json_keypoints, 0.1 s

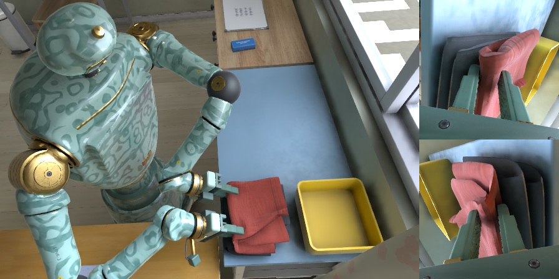R 533 -125 853, 73 35 -59, -53 -26 -81, 22. L 476 -17 854, 74 34 -58, 52 25 81, 24. Base. Camera 601 -346 1695, -27 48 -83, 92 40 -6
{"right": {"points": [445.4, -166.9, 924.0, 543.8, -119.6, 870.0, 521.7, -130.6, 836.2]}, "left": {"points": [386.9, -58.1, 923.4, 486.9, -11.4, 871.6, 464.1, -22.4, 836.1]}, "base": [0.0, 0.0, 0.000]}

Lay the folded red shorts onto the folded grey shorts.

{"right": {"points": [443.7, -167.4, 921.6, 544.5, -119.6, 870.5, 517.1, -133.1, 829.5]}, "left": {"points": [385.5, -58.9, 924.3, 486.2, -10.5, 873.8, 459.4, -23.5, 833.1]}, "base": [-0.1, 0.1, 0.000]}
